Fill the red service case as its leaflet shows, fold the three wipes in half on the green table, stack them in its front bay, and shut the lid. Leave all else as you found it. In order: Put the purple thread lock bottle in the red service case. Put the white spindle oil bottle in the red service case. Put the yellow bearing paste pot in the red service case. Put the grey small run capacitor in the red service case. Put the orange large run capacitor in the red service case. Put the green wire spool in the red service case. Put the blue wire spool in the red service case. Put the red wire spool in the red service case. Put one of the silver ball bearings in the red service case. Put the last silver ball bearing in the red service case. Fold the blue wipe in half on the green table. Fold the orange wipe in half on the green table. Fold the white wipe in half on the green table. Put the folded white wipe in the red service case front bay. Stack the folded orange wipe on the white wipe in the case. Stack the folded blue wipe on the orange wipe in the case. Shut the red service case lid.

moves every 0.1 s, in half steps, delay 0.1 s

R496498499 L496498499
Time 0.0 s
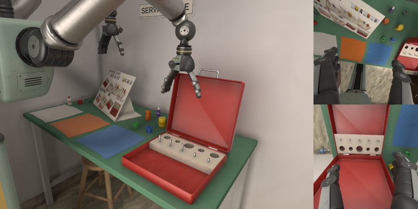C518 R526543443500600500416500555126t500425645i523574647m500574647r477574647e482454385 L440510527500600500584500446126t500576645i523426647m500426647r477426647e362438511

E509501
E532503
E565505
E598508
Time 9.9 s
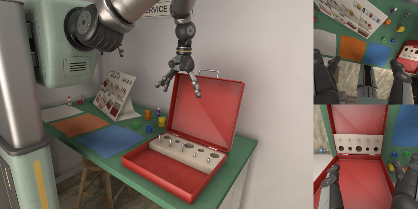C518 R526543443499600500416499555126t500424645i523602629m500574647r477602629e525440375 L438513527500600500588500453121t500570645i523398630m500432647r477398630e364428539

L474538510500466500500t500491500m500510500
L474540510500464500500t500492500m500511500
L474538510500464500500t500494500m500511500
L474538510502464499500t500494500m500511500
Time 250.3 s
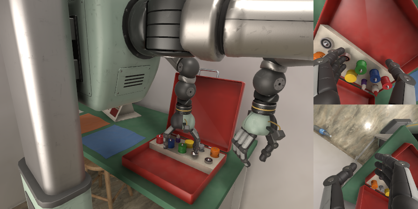C518 R575576376500600500400500491044t500469645i523530646m500530647r477530646e584490307 L527594420499600500400499506099t500559645i523442647m500443647r477442647e497489478

L498504501
L497506499
L499506498
L498506497
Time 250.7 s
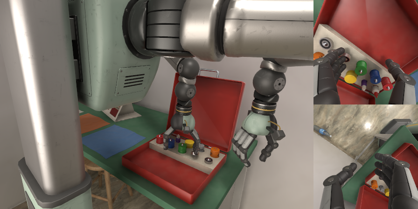C518 R575576376500600500400500491044t500469645i523530646m500530647r477530646e584490307 L527595420499600500400499506098t500559645i523442647m500443647r477442647e497490478

L495506496
L495506496m500499500
L497508495
L497508495
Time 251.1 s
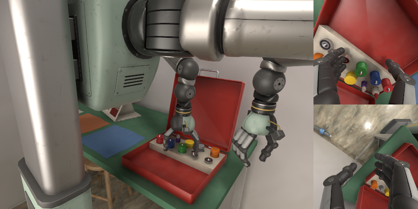C518 R575576376500600500400500491044t500469645i523530646m500530647r477530646e584490307 L527596419500600500400500506100t500559645i523442647m500441646r477442647e497491478

L498504497m500501501
L496506498
L495508499m500501501
L495510499
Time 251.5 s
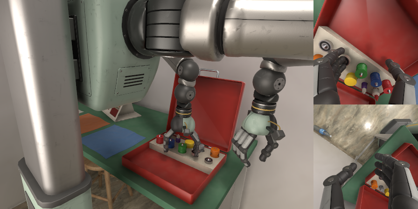C518 R574576376500600500400500491044t500469645i523530646m500530647r477530646e584490307 L527597418501600500400501506101t500559645i523442647m500441646r477441646e498492477

L496512498m500502501
hold
Lr500502501
Lm500503501
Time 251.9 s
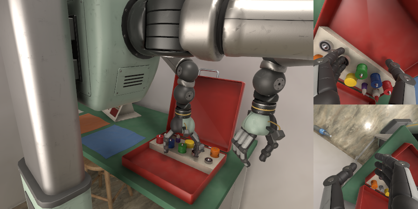C518 R575576376500600500400500491044t500469645i523530646m500530647r477530646e584490307 L527597418502600500400502506101t500559645i523442647m500441646r477441646e498492477

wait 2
Lm500504501
Lr500503501
hold
Lm500505501
hold
L491508501r500504501
hold
L488508500
L487508501m500506501
L487510501r500505501
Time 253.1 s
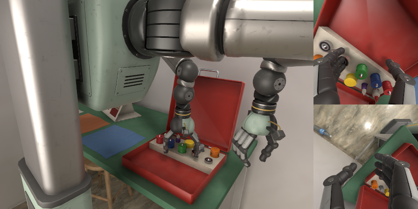C518 R575576376500600500400500491044t500469645i523530646m500530647r477530646e584490307 L527597418502600500400502506102t500559645i523442647m500439646r477439646e498492477

Lm500508502r500507501
L488512500m500509502
L488514500m500510502r500508502
Lm500511502r500509502
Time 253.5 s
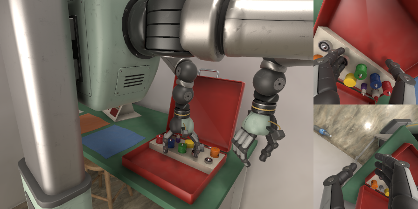C518 R575576376500600500400500491044t500469645i523530646m500530647r477530646e584490307 L527597418503600500400503506103t500559645i523442647m500439646r477439646e498492477

Lr500510502
Lm500512502r500511502
Lm500513502
Lr500512502
L487512501m500514502
Lr500513502
Lm500515502
Lr500514502
Lm500516502r500515502
L489506502
L491500501m500517503
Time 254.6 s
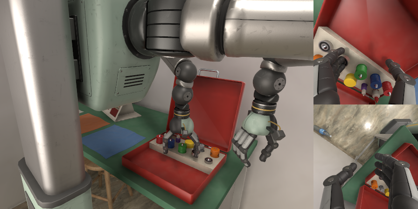C518 R575576376500600500400500491044t500469645i523530646m500530647r477530646e584490307 L527598418504600500400504506102t500560645i523442647m500439646r477439646e497492478

L494498501m500516502r500515502
L496496500
L496494500r500509501
L494494501m500507501r500506501
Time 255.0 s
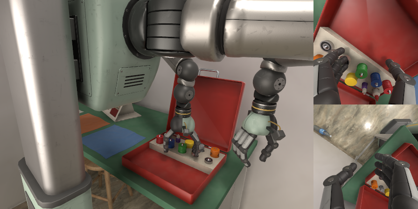C518 R575576376500600500400500491044t500469645i523530646m500530647r477530646e584490307 L527596418502600500400502506094t500560645i523442647m500448648r477448647e498492477

Lm500503501r500502501
L491498501m500499500r500499500
L491500501m500498500r500496500
Lm500496499r500495499
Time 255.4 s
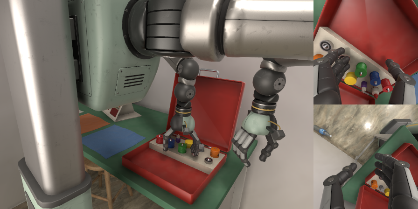C518 R575576376500600500400500491044t500469645i523530646m500530647r477530646e584490307 L526595418500600500400500506091t500560645i523442647m500451648r477451648e498491477

L496502500m500495499r500494499
L497504499m500494499r500494499
L497506499m500495499r500495499
L496506500m500495499
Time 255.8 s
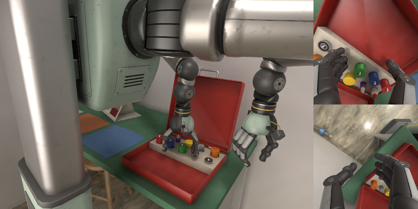C518 R575576376500600500400500491044t500469645i523530646m500530647r477530646e584490307 L526596418499600500400499506095t500559645i523442647m500446647r477445647e498492477

L496506500
L496508500m500497500r500498500
L496510500m500499500r500497500
L496510500
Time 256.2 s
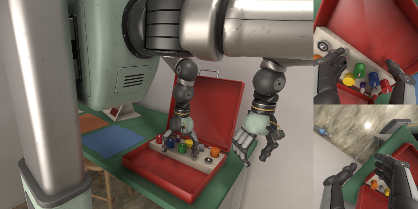C518 R575576376500600500400500491044t500469645i523530646m500530647r477530646e584490307 L526597418501600501400501506100t500559645i523442647m500441646r477442646e498492477

L494512501
L494514501m500502501e502502496
L494514501r500502501
L494516501
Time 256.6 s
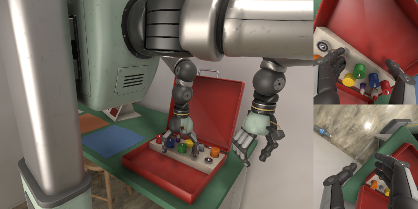C518 R574576376500600500400500491044t500469645i523530646m500530647r477530646e584490307 L525597418502600500400502506101t500559645i523442647m500440646r477439646e498492478

Lm500504502r500503501
Lr500504501
hold
Lm500505502r500505502
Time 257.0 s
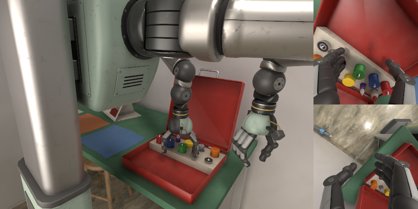C518 R574576376500600500400500491044t500469645i523530646m500530647r477530646e584490307 L525597418503600500400503506102t500559645i523442647m500440646r477439646e497492478

hold
Lr500506502
Lm500506502
Lr500507501
hold
Lm500506502
L492516502r500507502
L492518502m500507502
L489520502r500508502
L489522502
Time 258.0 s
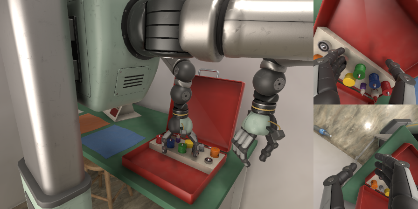C518 R574576376500600500400500491044t500469645i523530646m500530647r477530646e584490307 L526597418504600500400504506101t500560645i523442647m500441647r477440646e497492478

L489522502
L489522502r500509502
L488524503m500508501
Lm500509501r500510501
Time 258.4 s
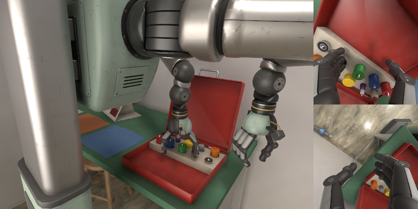C518 R574576376500600500400500491044t500469645i523530646m500530647r477530646e584490307 L525598418505600501400505506101t500560645i523442647m500440647r477440646e497492478

hold
hold
Lr500510502
L489518502m500508502
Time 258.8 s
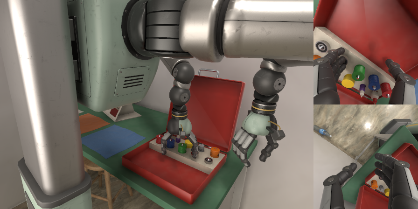C518 R575576376500600500400500491044t500469645i523530646m500530647r477530646e584490307 L525599418505600500400505506100t500560645i523442647m500442646r477442646e497493478

hold
hold
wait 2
Lm500509503
hold
